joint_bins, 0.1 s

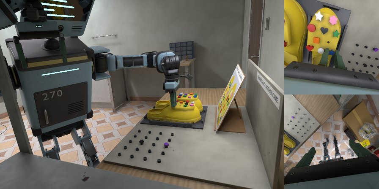R joints 139 26 -72 95 -63 114 -101, 417 -108 407, 0 0 -100, 0 -100 0, 110. L joints 102 70 -77 102 -94 91 -120, 476 420 119, 2 0 -100, 48 -88 1, 19. Torso joints 426. Base. Camera 1091 -239 440, -77 58 -28, 62 78 -10

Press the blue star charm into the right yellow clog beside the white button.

128 129 128 130 129 128 129 255 130 129 130 130 129 132 129 1 128 128 128 128
